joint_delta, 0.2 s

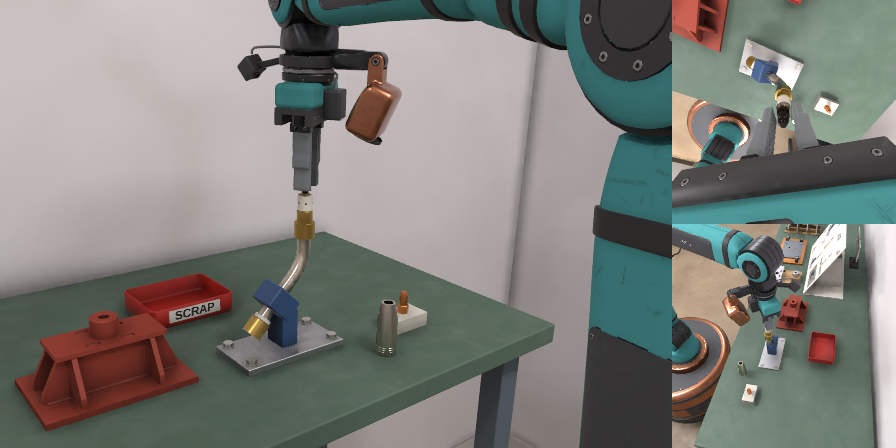R joints 11 -2 94 0 87 129, 632 -112 1027, 0 0 -100, 65 -76 0, 22. Camera -84 340 1222, 78 -55 -29, -56 -82 3

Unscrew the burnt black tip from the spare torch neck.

R501499501502498545500
